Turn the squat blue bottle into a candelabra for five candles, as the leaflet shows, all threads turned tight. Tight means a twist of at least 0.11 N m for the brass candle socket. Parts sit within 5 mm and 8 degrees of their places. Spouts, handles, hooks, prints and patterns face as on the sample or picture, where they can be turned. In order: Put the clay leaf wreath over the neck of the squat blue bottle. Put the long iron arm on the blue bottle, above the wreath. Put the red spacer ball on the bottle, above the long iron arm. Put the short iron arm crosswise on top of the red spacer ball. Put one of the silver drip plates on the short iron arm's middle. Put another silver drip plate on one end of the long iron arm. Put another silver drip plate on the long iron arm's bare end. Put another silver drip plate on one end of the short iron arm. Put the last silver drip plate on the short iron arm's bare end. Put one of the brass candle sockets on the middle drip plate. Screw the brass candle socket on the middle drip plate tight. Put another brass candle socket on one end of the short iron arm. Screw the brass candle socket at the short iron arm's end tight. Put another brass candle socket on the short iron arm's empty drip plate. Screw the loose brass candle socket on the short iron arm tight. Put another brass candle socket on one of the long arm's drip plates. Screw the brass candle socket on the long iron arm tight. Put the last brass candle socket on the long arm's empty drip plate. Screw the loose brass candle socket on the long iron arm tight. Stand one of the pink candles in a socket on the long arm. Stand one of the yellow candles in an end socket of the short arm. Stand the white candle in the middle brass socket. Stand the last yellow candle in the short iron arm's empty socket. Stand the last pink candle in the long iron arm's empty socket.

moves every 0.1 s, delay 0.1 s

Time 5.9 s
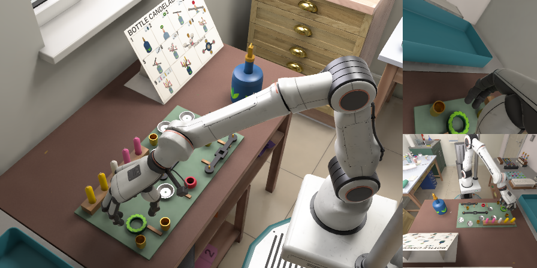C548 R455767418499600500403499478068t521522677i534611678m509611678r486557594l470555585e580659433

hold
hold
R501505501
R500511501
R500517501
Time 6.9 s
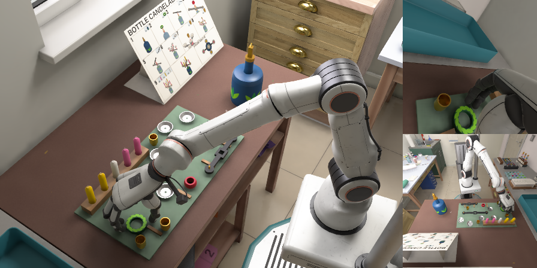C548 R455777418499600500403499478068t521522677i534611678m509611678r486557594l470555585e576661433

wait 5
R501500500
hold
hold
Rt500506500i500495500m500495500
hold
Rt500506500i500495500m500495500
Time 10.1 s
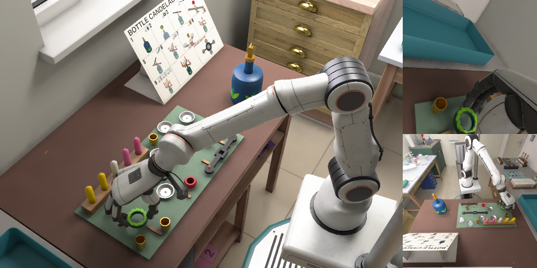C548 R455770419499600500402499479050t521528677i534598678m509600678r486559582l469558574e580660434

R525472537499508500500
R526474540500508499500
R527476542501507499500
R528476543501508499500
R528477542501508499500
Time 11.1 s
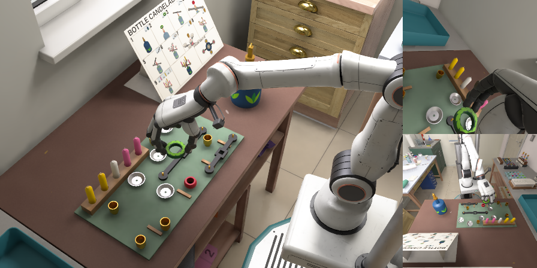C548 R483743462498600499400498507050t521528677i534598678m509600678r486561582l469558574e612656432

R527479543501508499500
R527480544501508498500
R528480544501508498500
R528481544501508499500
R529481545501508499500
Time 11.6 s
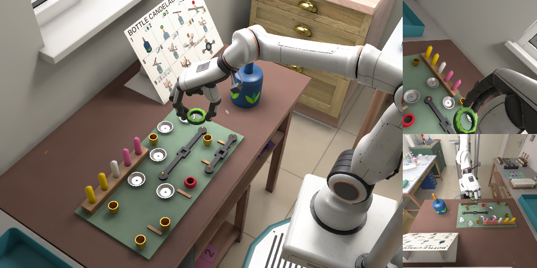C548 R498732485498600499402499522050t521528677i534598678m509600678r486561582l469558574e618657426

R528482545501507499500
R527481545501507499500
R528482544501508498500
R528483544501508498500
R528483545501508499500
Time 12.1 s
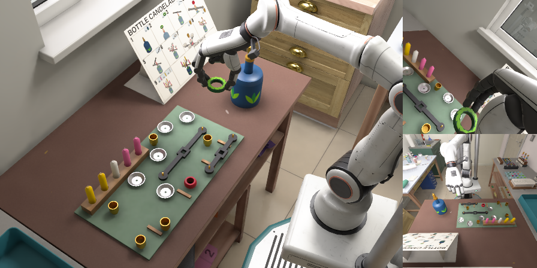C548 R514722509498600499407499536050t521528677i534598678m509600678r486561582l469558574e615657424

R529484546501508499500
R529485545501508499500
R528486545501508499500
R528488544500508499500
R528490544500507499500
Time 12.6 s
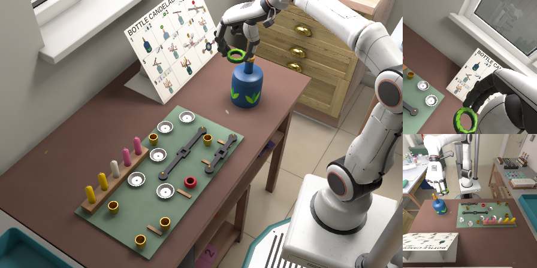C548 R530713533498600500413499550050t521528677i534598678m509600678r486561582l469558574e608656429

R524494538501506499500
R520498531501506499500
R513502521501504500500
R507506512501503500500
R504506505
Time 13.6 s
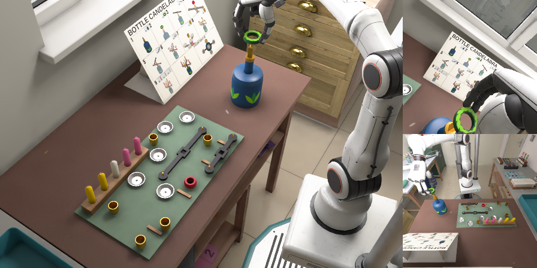C548 R543713553499600500420499560050t521528677i534598678m509600678r486561582l469558574e604656439

hold
R499499499
hold
hold
hold
R500505498
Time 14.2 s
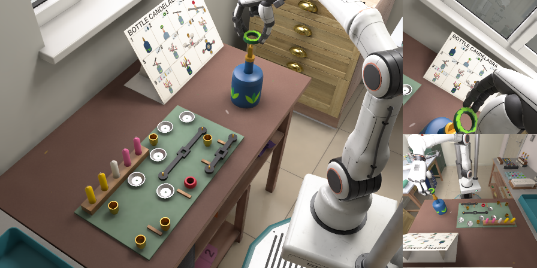C548 R542713553499600500420499560050t520528677i534598678m509600678r486561582l469558574e604656439

R500510497
R500514497
R500515497
R500517498
R500519499t501507499
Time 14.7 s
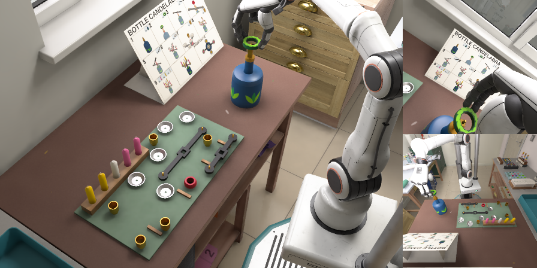C548 R542719552499600500420499560050t520528677i534598678m509600678r486561582l469558574e604656438

R500521499
R500520500
R501520500
R501520499
R500520499
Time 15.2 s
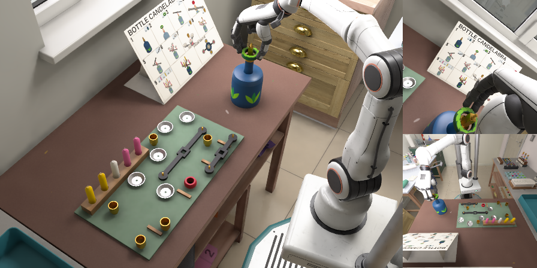C548 R542730552499600500420499560050t521528677i534598678m509600678r486561582l469558574e604656439

R500520499
R500518500
R500516500
R501514499
R501512499
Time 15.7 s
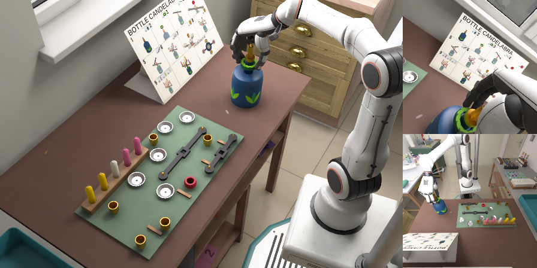C548 R542740552499600500420499560050t521528677i534598678m509600678r486561582l469558574e604656440

R500510499
R500508500
R500506500
R500504499
hold
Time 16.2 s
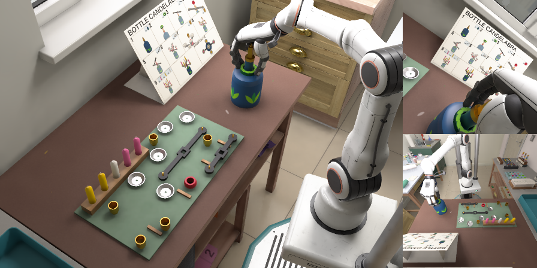C548 R542746552499600500420499560050t521528677i534598678m509600678r486561582l469558574e603656441

hold
Rt501503500i500499500m500498500
Rt501500500i500499500m500499500
R501501500t500499500i500501500m500501500
Rt500498500i500502500m500502500
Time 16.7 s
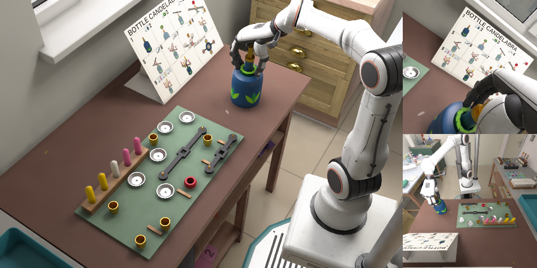C548 R542746552499600500420499560051t521528677i534599678m509601678r486561582l469558574e603656441

Rt500497500i500503500m500503500
Rt500496500i500503500m500503500
Rt500493500i500507500m500506500r500498504l501498503
Rt500492500m500505500r500497505l501497504
R500500499t500497500i500505500m500505500r500499504l501498508
Rt500502500m500505501r500500503
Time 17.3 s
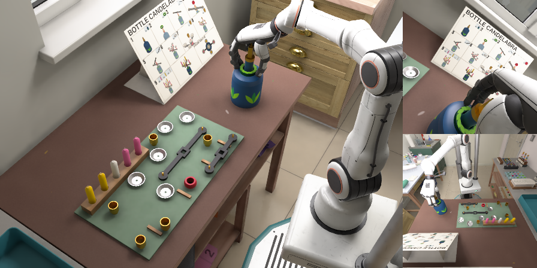C548 R542746552499600500420499560063t521522676i534607678m509606677r486558585l470556577e603656441

R500496500r500500503l500501504
R500488500r500500503l500500503
R500479500m500499500r500500503
R500471499r500500503
R500464499
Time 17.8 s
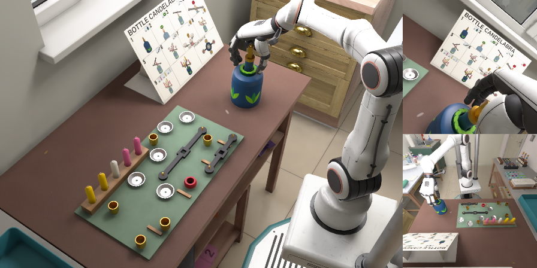C548 R542742552499600500420499560064t521524676i534609678m509610678r486558590l469555584e604656440

R500459500r500499502
R500458500
R500459500
R500464499r500500501
R500471499
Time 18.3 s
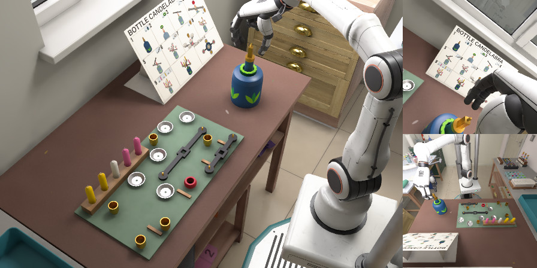C548 R542721552499600500420499560064t521524676i534609678m509609678r486557593l469555585e604656438

R500482500
R500492500
R500499500
hold
hold
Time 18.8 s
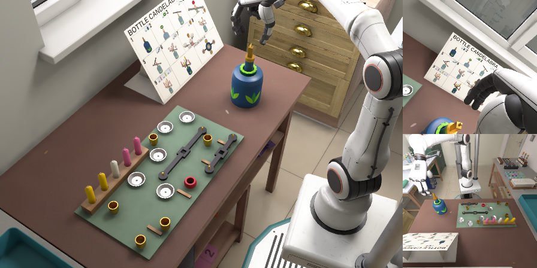C548 R542712552499600500420499560064t521524676i534609678m509609678r486557594l469555585e604656438

Rt500499501i499502501m500499499
Rt500491502i497512502m499485493
Rt500477502i494521502m498464471
Rt501472500i493531499m499457444
Rt500471497i492526497m501474446
Ri493516496m502492463
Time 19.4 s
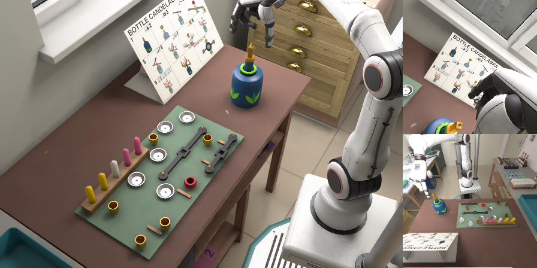C548 R542712552499600500420499560084t522497678i527639679m507565632r486557594l469555585e604656438

Rm501499485
Rm500499492
hold
R498501497t500510502i500495502
R495505493t500516502i500489502
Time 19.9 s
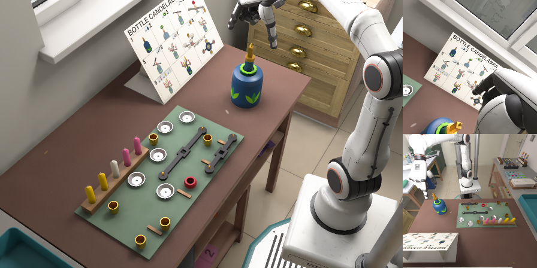C548 R542712552499600500420499560100t521485675i521649676m508562605r486557594l469555585e604656438

R490510487500501500500t500516501i500489502
R485515481t500511500i500491500
R480521475501501500500t500510500i500497498
R475526470501502500500t500512500
R472529466500502500500t500511500i500495499
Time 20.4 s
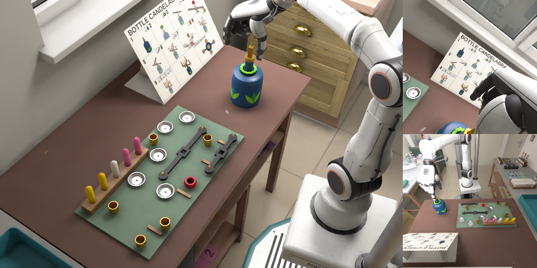C548 R534721542499600501421499562068t521507677i521631679m508562605r486557594l469555585e606656433

R472530464500502500500t500509500i500490500
R472530465500502501500t500508498i500489500
R471530465500502501500t500508493i500490500
R472530466500502501500t501509486i500490496
R472530465500502501500t501507487i500489490
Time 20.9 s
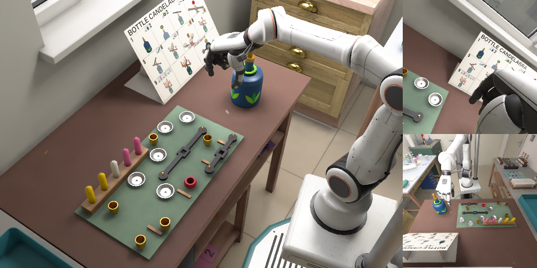C548 R518738523499600501424499565045t522523672i522617678m508562605r486557594l469555585e611656427

R472531465500502501500t500503492i501488482
R472530465500502501500t501506491i502489483
R471531465500502501500t502509492i502490489
R472531466500502501500t501511493i499500504m500500499r500500499l501500499
R473531467500502501500t500498499i500501499m500500501r499500500l501500500
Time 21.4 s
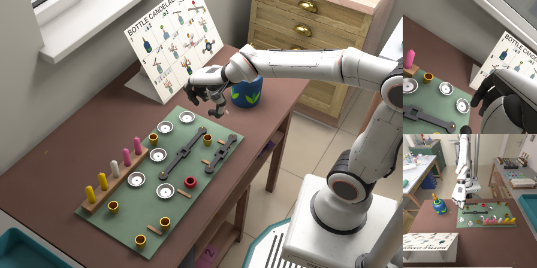C548 R502755505499600502426498568023t524535655i524598657m508562605r486557594l469555585e611656430

R473531467500502501500t499497500i500500497m500500501
R476529470500502501500t500498501i501499496r500500501
R480524476t500503500i500497499
R486518483499501501500t501507499i501495499m500500498r500500499l500500499
R491513489499501501500t501511497i501490497m500499495r500500496l500500496
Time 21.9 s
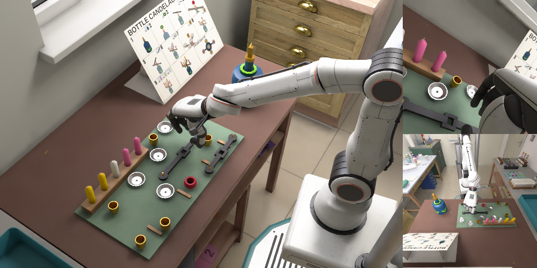C548 R489770489499600503428498570022t524536655i524598656m508562606r486557594l470555585e602656436

R496508494t500500499i500499500m501500500r500500499l501500500
Rt500496501m500500502r500500502l500500501
Rl500500502
Rr500500501
hold
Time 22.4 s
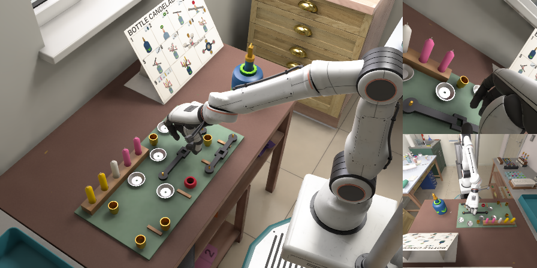C548 R487773487498600502429497570020t524537655i524595656m509562605r486557594l469555584e598656437

hold
hold
R501499501
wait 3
R501506500
R501512499
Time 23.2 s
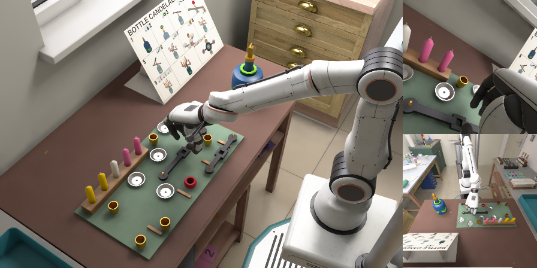C548 R487773487498600502429497570020t524537655i524595656m509562605r486557594l469555584e599656437

R501517499
R500518499
R500516500
R501512500
R501507500
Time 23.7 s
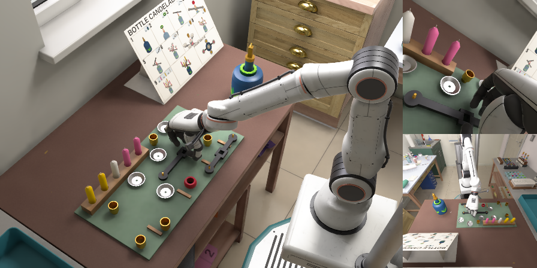C548 R487781487498600502429498570020t524537655i524595656m509562605r486557594l469555584e593657438

R501504500
hold
hold
Rt500504500i500498500
Rt500506500i500495500
hold
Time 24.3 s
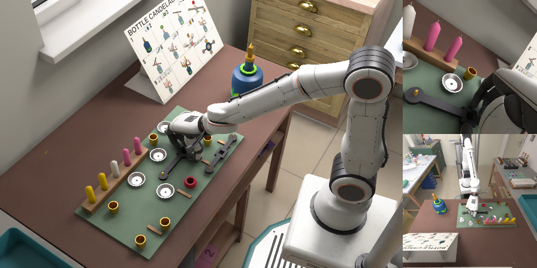C548 R487784487498600502429498570020t524538655i524595656m509562605r486557594l469555584e592657439

Rt500499500i501495500
Rt500500499i500498499
Rt501506497i502492497m500500497r500500497l501501498
Rt501514495i502487494m500500495r500500496l501501496
Rt501515495i502486494r500500496
Rt501516495i502485494m500500495r500500496l501501496
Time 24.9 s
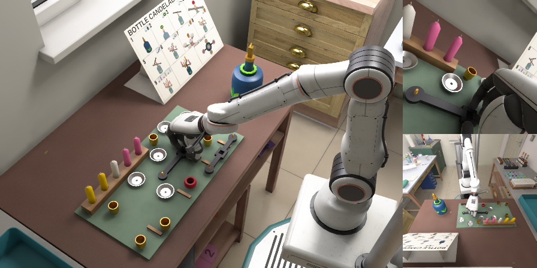C548 R487784487498600502429498570014t524541654i525590656m509562602r486557591l470556582e592657439

Rm500500496r500500496l501501497
Rm500500496r500501496l501501497
Rt501515494m500500496r500501496l500501497
Ri503484493m500500496r500501496l500501497
Rm500500496r499501496l500501497
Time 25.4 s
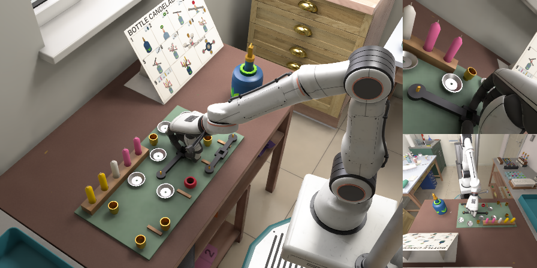C548 R487784487498600502429497570013t525542654i525591656m509562595r486558585l470558577e592657439

R500497500m500501496r499501496l500501497
R500492500
R500482501i503484492m500502498r500502498
R501473502
R502465510500499500500
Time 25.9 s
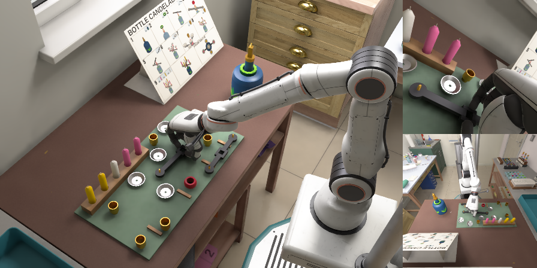C548 R487780487498600502429497570013t525542654i525590657m509563590r486559580l469559573e594656438

R503462520500497500500
R505460531499497500500
R508463537499497500500
R510466540500497500500
R512467542501497500500
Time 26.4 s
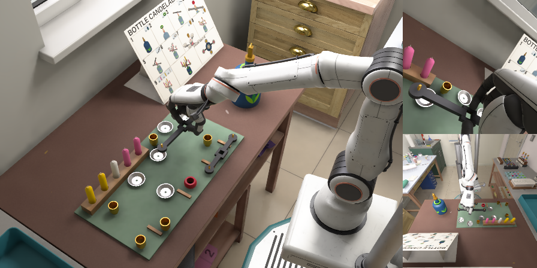C548 R489761499498600501426498567014t525542654i525590657m509564589r486560580l469559573e602656436

R515469542501497500500
R519469542501497500500
R522470540500497500500
R525471539500497500500
R528473537501497500500
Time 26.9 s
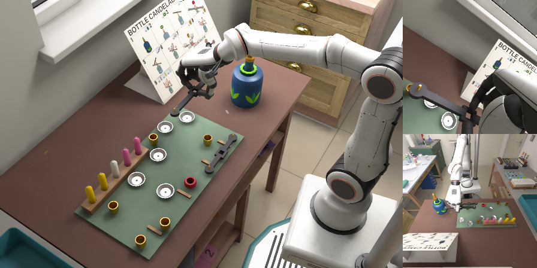C548 R498744522497600501423497563014t525542654i525590657m509564589r486560580l469559573e603656437

R531473535501497499500
R533474532501497499500
R536475531501497499500
R540476528500497500500
R541477525500497500500
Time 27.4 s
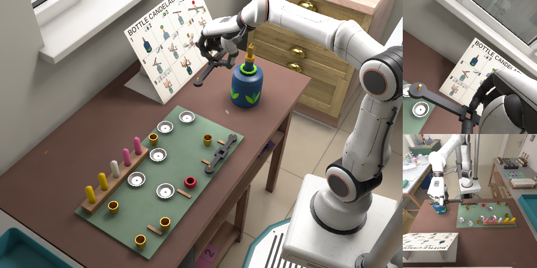C548 R516730541498600502419497559013t525543654i525590657m509564589r486560580l469559573e603656438

R542479522500497499500
R542482519500498499500
R536488514500498499500
R529491510
R519496505
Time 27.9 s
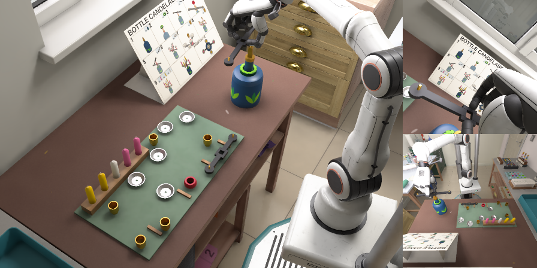C548 R536720551497600502416496555013t525543654i525590657m509564589r486560580l469559573e604656440

R513499503500499499500
R506501501
hold
hold
hold
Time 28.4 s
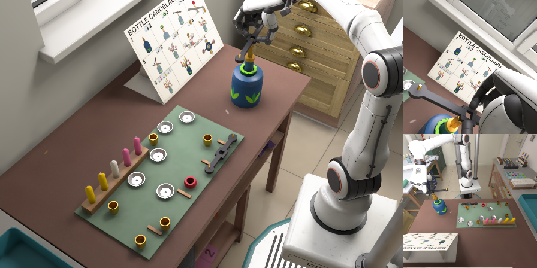C548 R544719554497600502415497553013t525543654i525590657m509564589r486560580l469559573e604656440

hold
hold
R500499499t499514495i503484491r499501499
R500499498
hold
hold
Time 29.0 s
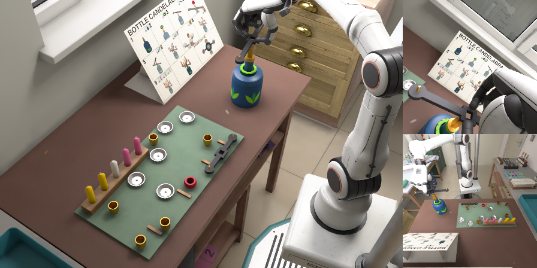C548 R544719553497600501415497553014t525542654i525590657m509564589r485561579l469559573e604656440

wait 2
R500500500500499500500
R499501500499498500500
R500501499499498500500
R500500499500498500500
R500500499500498500500
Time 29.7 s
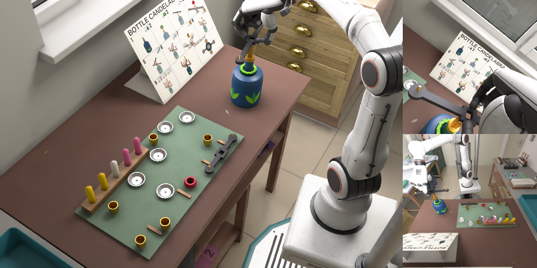C548 R543720553498600500414498551014t525542654i525590657m509564589r485561579l469559573e604656441

R500501500
R500502500500498500500
R500502500
R500502500499498500500
R500503499
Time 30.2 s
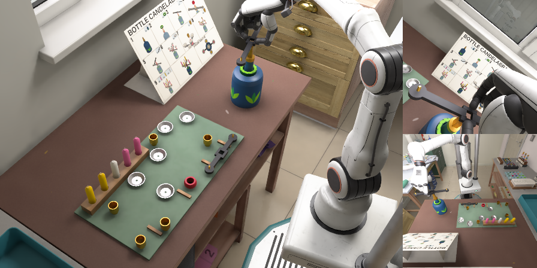C548 R543721554498600501413498549014t525542654i525590657m509564589r485561579l469559573e603656442

R500504499
R500504499
R500504499
R500504499
R500504500
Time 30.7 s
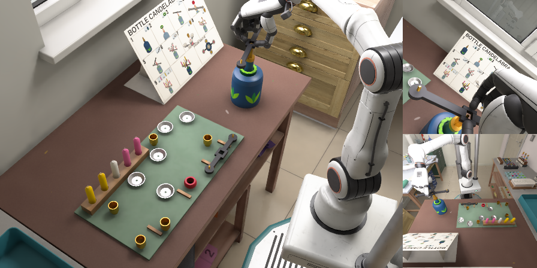C548 R543724553498600499412498547014t525542654i525590657m509564589r485561579l469559573e603656443

R500504500
R501504499
R501504499
R500506500
R500505500
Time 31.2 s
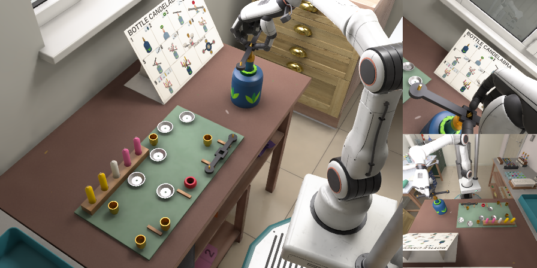C548 R543727553498600500412498547013t525542654i525590656m509564589r485561579l469559573e603656443

R500504500
R500504500
R500505500
R500505499
R500505499
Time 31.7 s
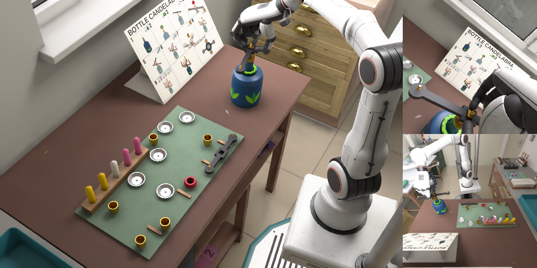C548 R543730554498600500412498547014t525542654i525590656m509564589r485561579l469559573e603656444

R500504500
R500504500
R500504499
R500504499
R500504500
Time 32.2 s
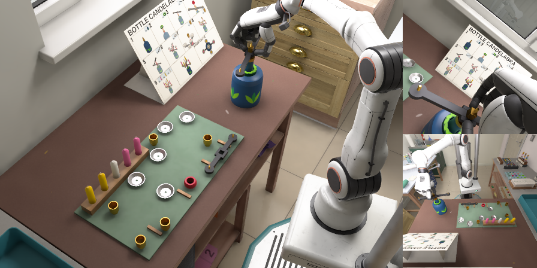C548 R543733553498600500412498547014t524542654i525590656m509564589r485561579l469559573e603656444

R501505500
R501505500
R500505500
R500503499
hold
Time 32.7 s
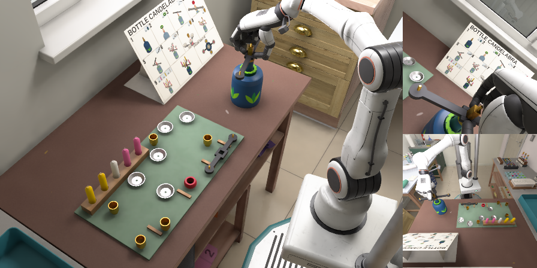C548 R543736554498600500412498547014t525542654i525590656m509564589r485561579l469559573e603656444

hold
R500499500500500500500
hold
hold
hold
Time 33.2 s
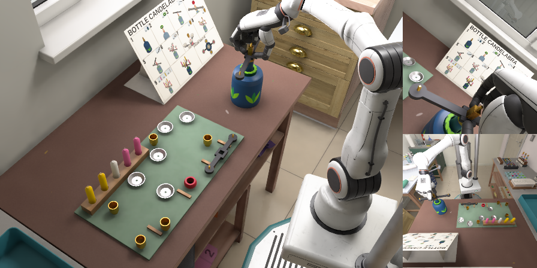C548 R543736554497600500412498547014t524542654i525590656m509564589r485561579l469559573e603656444

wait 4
Rt500510497i502488495
Rt500503499i501496499r501500500l499500500
Rt500499500i500501500
Rt500499500i500502500
Rt500498500i500502500
